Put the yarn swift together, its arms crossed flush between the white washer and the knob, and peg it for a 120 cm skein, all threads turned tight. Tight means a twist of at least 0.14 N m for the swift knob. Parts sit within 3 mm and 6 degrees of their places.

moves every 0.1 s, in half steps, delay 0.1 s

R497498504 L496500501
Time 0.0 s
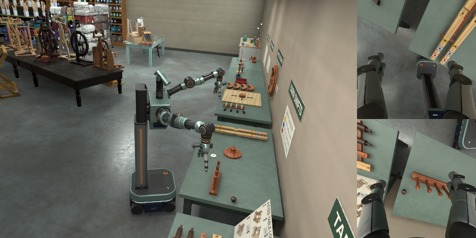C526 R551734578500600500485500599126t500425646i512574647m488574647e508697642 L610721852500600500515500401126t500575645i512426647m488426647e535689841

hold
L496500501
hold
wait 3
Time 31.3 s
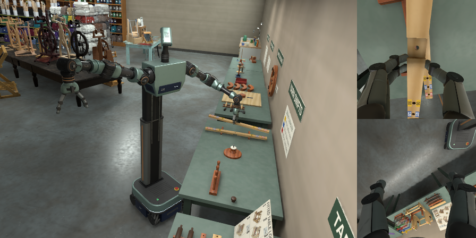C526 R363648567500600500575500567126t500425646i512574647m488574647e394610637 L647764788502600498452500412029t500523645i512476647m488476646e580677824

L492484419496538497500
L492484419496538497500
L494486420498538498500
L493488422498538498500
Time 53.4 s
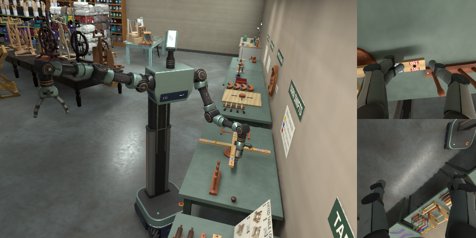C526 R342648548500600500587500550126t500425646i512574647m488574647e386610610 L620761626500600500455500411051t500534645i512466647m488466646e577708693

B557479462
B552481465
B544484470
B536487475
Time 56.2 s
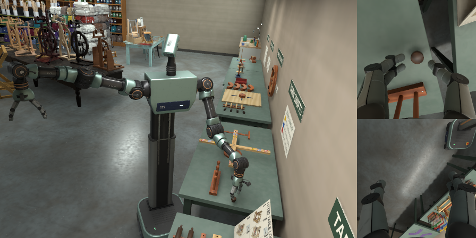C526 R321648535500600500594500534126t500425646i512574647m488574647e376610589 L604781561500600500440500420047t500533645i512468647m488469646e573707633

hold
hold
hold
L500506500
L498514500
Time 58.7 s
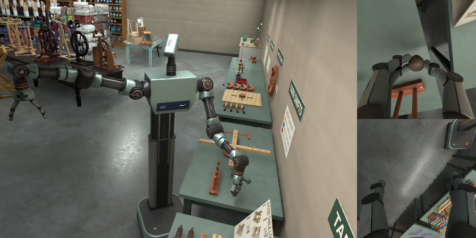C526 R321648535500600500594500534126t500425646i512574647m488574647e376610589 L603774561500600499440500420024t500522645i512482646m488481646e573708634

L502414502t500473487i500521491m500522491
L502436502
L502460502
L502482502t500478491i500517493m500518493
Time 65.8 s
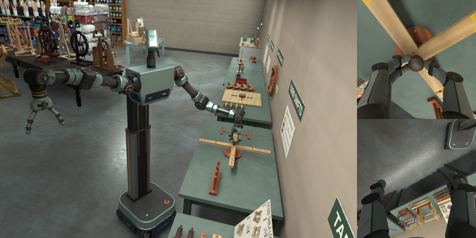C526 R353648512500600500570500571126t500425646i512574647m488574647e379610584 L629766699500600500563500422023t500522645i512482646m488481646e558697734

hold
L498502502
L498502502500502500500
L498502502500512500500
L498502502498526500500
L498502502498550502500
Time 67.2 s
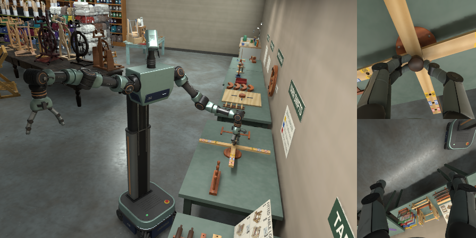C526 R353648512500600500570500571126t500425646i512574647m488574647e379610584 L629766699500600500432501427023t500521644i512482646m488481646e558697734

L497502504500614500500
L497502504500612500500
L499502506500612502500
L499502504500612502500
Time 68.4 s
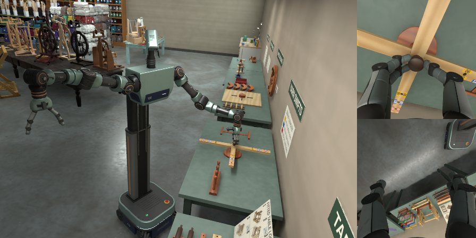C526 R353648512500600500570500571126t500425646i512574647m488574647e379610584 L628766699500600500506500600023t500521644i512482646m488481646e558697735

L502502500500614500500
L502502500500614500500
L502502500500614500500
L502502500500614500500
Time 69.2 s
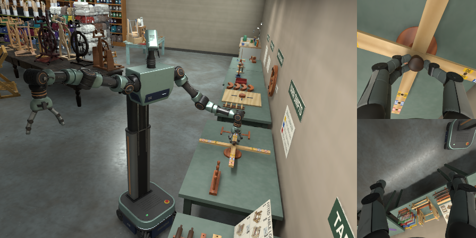C526 R353648512500600500570500571126t500425646i512574647m488574647e379610584 L629767699500600500600500494023t500521644i512482646m488481646e558697734

hold
hold
L498502500
Lt500480492i500516494m500518493
L498502500500492500500t500493498i500505498m500506498
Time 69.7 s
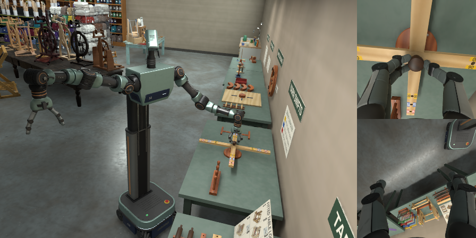C526 R353648512500600500570500571126t500425646i512574647m488574647e379610584 L629767699500600500598500478023t500521644i512482646m488481646e558697734

L498502500500482500500t500501500i500499500m500499500
L500502500498460500500t500502500i500498500m500498500
L500502500498438500500t500503500i500497500m500497500
L500502502500416500500t500503500i500497500m500497500
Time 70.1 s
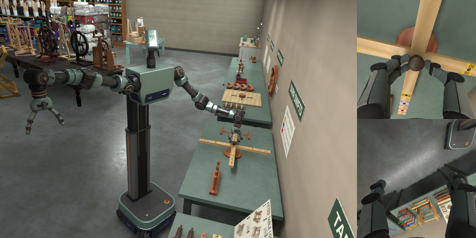C526 R353648512500600500570500571126t500425646i512574647m488574647e379610584 L629767699500600500600500499028t500524645i512479646m488478646e558697734

L500500502500402500500
L499498504500392500500t500501500
L499498504500390500500i500497500m500498500
L499498504500392500500m500498500
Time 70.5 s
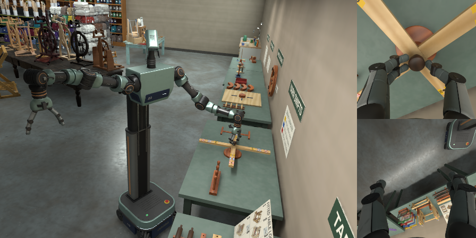C526 R353648512500600500570500571126t500425646i512574647m488574647e379610584 L629767699500600500576500565033t500527645i512477646m488476646e558697734

L499498504500394500500
L499498504500392500500
L499498504500392500500t500501500m500499500
L500498502500394500500i500499500
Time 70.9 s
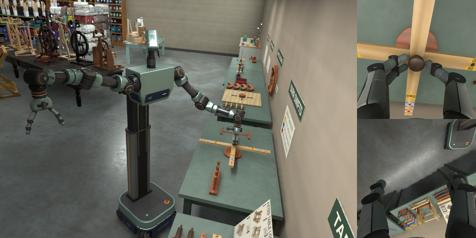C526 R353648512500600500570500571126t500425646i512574647m488574647e379610584 L629767699500600500509500600035t500527645i512474646m488474646e558697734

L498500502500392500500
L498500502500392500500
L497500504500392500500
L500498502500392500500
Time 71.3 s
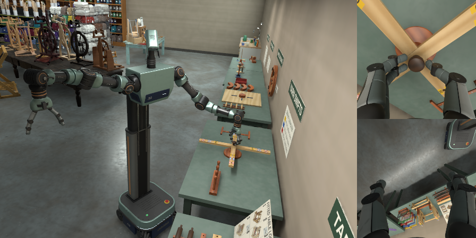C526 R353648512500600500570500571126t500425646i512574647m488574647e379610584 L629767699500600500437500577037t500527645i512474646m488474646e558697734

L500498502500392500500
L500498502500394500500
L500500502500392500500
L500500502500390500500
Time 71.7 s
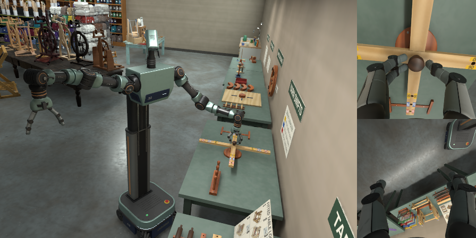C526 R353648512500600500570500571126t500425646i512574647m488574647e379610584 L629767699499600500401499510037t500527645i512473646m488474646e558697734

L500498502500394498500
L500498502500394498500
L497498504500394500500
L500500502498392500500
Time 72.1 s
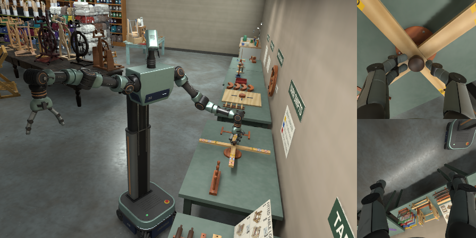C526 R353648512500600500570500571126t500425646i512574647m488574647e379610584 L629767699500600500422500437037t500527645i512473646m488474646e558697734

L500500502500392500500
L500498502500394500500
L500498502500394500500t500497500i500503500m500504500
L499498504500406500500i500504500
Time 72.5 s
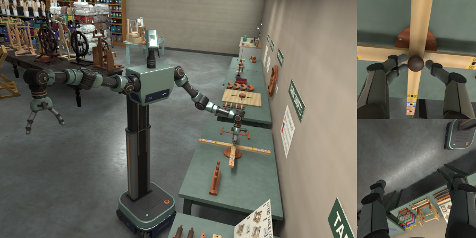C526 R353648512500600500570500571126t500425646i512574647m488574647e379610584 L629767699500600500498500400036t500527645i512474646m488474646e558697734

L500498502500424500500t500496500i500504500m500504500
L500498502500446500500t500497500i500504500m500504500
L500500502500468500500t500497500i500504500m500504500
L499500504500492500500t500501500i500501500m500504500
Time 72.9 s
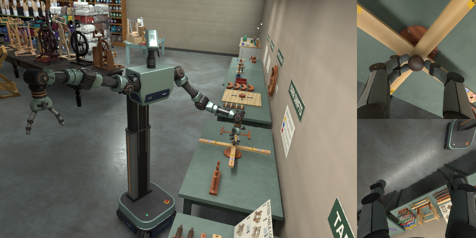C526 R353648512500600500570500571126t500425646i512574647m488574647e379610584 L629767699500600500537500407028t500524645i512478646m488478646e558697734

L500500502500518500500t500497499i500503499m500503499
L500500502500546500500t500485495i500511496m500511496
L500500502498570500500t500475489i500518493m500517493
L500498502498590500500t500480492i500515495m500514495
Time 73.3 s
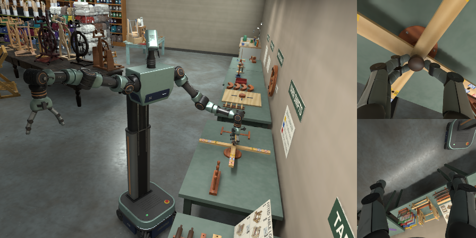C526 R353648512500600500570500571126t500425646i512574647m488574647e379610584 L629767699500600500519500402025t500522645i512479646m488480646e558697734

L499498504500602500500t500481493i500516495m500514495
L499498504500606500500m500515495
L500498502500608500500
L500498502498608500500t500480492
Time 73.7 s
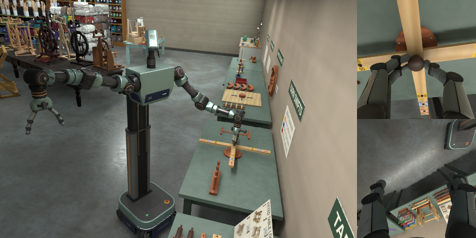C526 R353648512500600500570500571126t500425646i512574647m488574647e379611584 L628767699500600500448500415024t500521644i512480646m488481646e558697734

L500498502498608500500t500479491i500517494m500516494
L502498502500608500500
L502498502500608500500t500478491i500518494m500517494
L500498502500608500500t500477490i500519493m500518493
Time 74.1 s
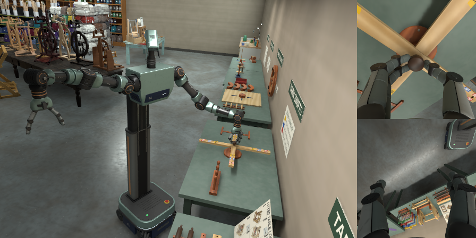C526 R353648512500600500570500571126t500425646i512574647m488574647e379610584 L628767699500600500403500475024t500521644i512480646m488481646e558697734

L500498502500610500500t500474488i500521492m500520492
L500498502500608500500i500522492m500521492
L500498500500608500500t500473488
L500498500500608502500t500473487
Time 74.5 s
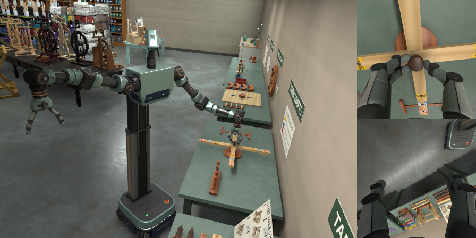C526 R353648512500600500570500571126t500425646i512574647m488574647e379610584 L629767699500600501414500551023t500521644i512480646m488481646e558697734

L500498500500608502500
L500498502500606500500
L498498502500610500500
L498498502500608500500
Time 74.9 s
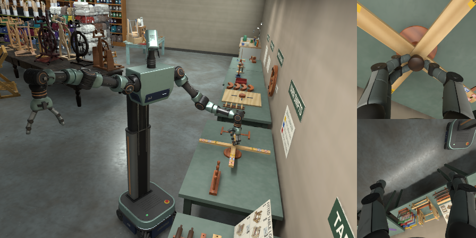C526 R353648512500600500570500571126t500425646i512574647m488574647e379610584 L629767699500600500474500597023t500521644i512480646m488481646e558697734

L498500502500608500500
L498500502500606500500
L498498502500608500500
L498498502500606500500
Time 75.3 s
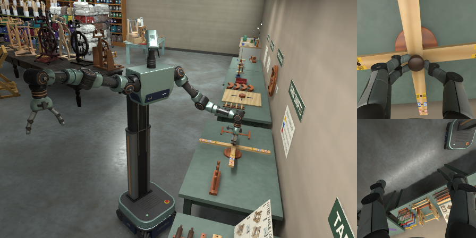C526 R353648512500600500570500571126t500425646i512574647m488574647e379610584 L629767699501600500550500586023t500521644i512480646m488481646e558697734

L498498502500606500500
L498498502500606500500
L498498502500606500500
L498498502500598500500
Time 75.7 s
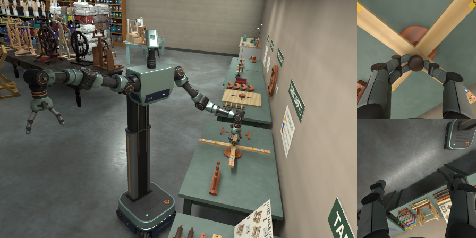C526 R353648512500600500570500571126t500425646i512574647m488574647e379611584 L629767699500600500596500527023t500521644i512480646m488481646e558697734

L498500502500584500500
L500498502500550500500
hold
hold
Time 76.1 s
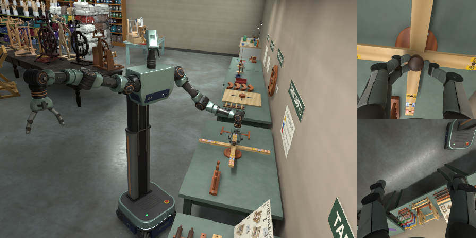C526 R353648512500600500570500571126t500425646i512574647m488574647e379610584 L629767699500600500598500479023t500521644i512480646m488481646e558697734

hold
L499498504500492498500t500486495i500511497m500511497
L499498504500480498500t500501500i500501500m500501500
L499500504500458500500t500501500i500499500m500499500
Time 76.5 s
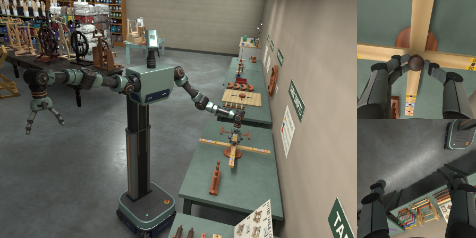C526 R353648512500600500570500571126t500425646i512574647m488574647e379611584 L629767699500600500598500482024t500522645i512480646m488481646e558697734

L499500504500434500500t500502500i500497500m500497500
L499500504500412500500t500502500i500496500m500497500
L499500504500394500500
L500498502500388500500t500502500
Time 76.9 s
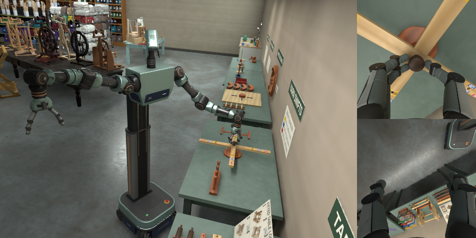C526 R353648512500600500570500571126t500425646i512574647m488574647e379611584 L629767699500600500594500534031t500525645i512476646m488478646e558697734

L500498502500384500500t500501500m500497500
L498498502500384500500i500499500
L497500504500384500500t500501500i500499500m500497500
L499500504500384500500i500499500
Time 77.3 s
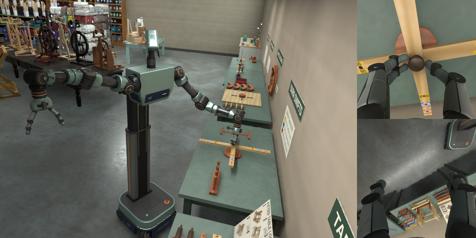C526 R353648512500600500570500571126t500425646i512574647m488574647e379611584 L629767699500600501538500592034t500526645i512475647m488475647e558697734

L500498502500386500500i500499500
L500498502500384498500
L500498502500384498500
L497500504498386500500
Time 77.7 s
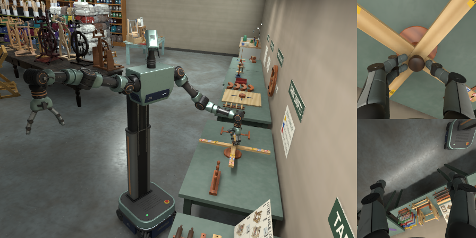C526 R353648512500600500570500571126t500425646i512574647m488574647e379610584 L629767699500600501456499590036t500527645i512474647m488474647e558697734

L500498502498388500500
L500498502500386500500
L500498502500384500500
L498500502500386500500
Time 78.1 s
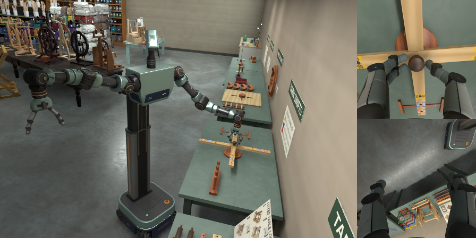C526 R353648512500600500570500571126t500425646i512574647m488574647e379610584 L629767699500600500405500530036t500527645i512474647m488474647e558697734

L500500502500384500500
L500498502500386500500
L500498502500384500500
L499498504500386500500
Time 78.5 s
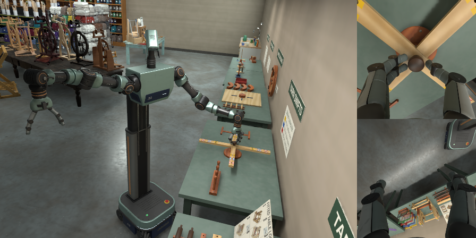C526 R353648512500600500570500571126t500425646i512574647m488574647e379610584 L629767699499600500414500448036t500527645i512474647m488474647e558697734

L500498502500388498500
L500500502500384498500
L500500502500386500500t500497500i500504500m500504500
L500498502498400500500t500496500i500505500m500505500
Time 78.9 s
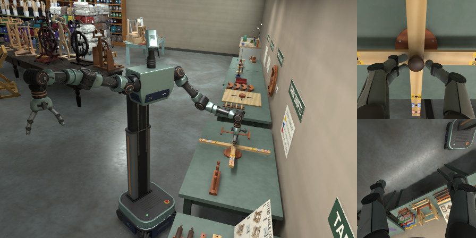C526 R353648512500600500570500571126t500425646i512574647m488574647e379610584 L629767699500600500479500402036t500527645i512474647m488474647e558697734

L500498502498418500500i500505500m500505500
L499500504500442500500t500496501i500505500m500505500
L500498502500462500500t500501501i500500499m500505500
L500498502500492500500t500499500i500501500m500501500
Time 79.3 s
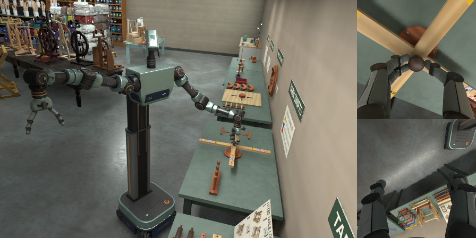C526 R353648512500600500570500571126t500425646i512574647m488574647e379610584 L629767699500600500532500405028t500524646i512479647m488479647e558697734

L500500502500520500500t500489496i500509497m500508497
L500500502500552500500t500478491i500517495m500516494
L500498502500576500500
L500498502500594500500t500480492i500517495m500516495
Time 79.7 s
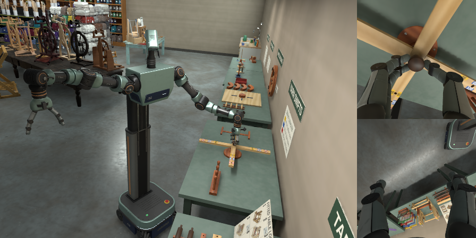C526 R353648512500600500570500571126t500425646i512574647m488574647e379611584 L629767699500600500511500401025t500522645i512480646m488480646e558697734

L500498502500608500500
L500498502498614500500t500479491i500517494m500516494
L500498502498616500500
L500498502500614500500t500477490i500518493m500517493
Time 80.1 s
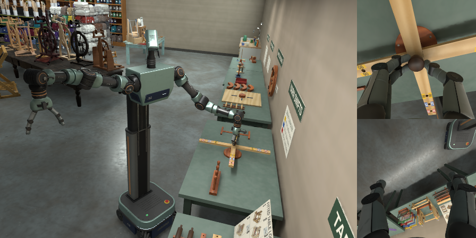C526 R353648512500600500570500571126t500425646i512574647m488574647e379611584 L629767699500600500438500422024t500522645i512480646m488481646e558697734

L500498502500614500500i500519493m500518493
L500498502500614500500t500476490
L500498502500616500500t500474488i500520492m500519492
L500498502500614502500t500473487i500522491m500521491
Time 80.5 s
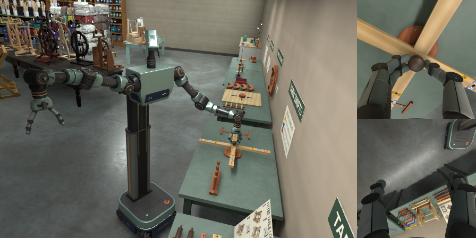C526 R353648512500600500570500571126t500425646i512574647m488574647e379610584 L629767699500600500400500493024t500522645i512480646m488481646e558697734

L500498502500614502500t500472487
L500498502500614500500
L500498502500616500500
L500498502500616500500
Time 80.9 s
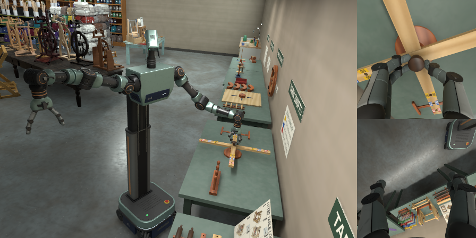C526 R353648512500600500570500571126t500425646i512574647m488574647e379610584 L629768699500600500427500568024t500522645i512480646m488481646e558697734

L500498502500616500500
L500498502500616500500
L500498502500612500500
L500498502500616500500
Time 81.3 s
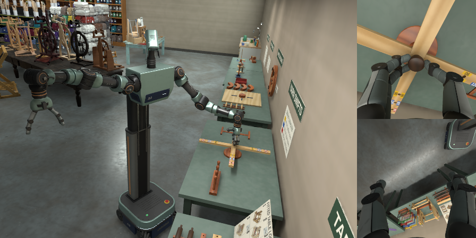C526 R353648512500600500570500571126t500425646i512574647m488574647e379610584 L629768699500600500501500600024t500522645i512480646m488481646e558697734

L500498502500616500500
L500498502500614500500
L498498502500614500500
L498498502500618500500
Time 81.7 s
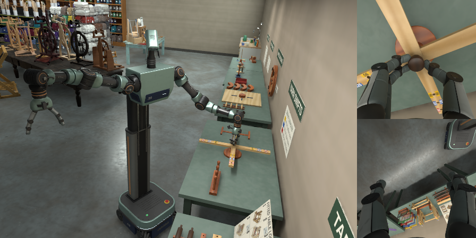C526 R353648512500600500570500571126t500425646i512574647m488574647e379610584 L629768699500600500574500567024t500522645i512480646m488481646e558697734

L500498502500614500500
L500498502500602500500
L498498502500588498500
L500498502500552498500
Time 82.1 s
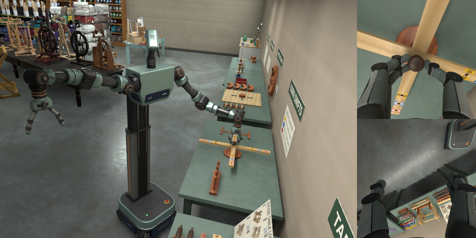C526 R353648512500600500570500571126t500425646i512574647m488574647e379610584 L629768699500600500600500494024t500522645i512480646m488481646e558697734

hold
L500498502500504500500
hold
hold
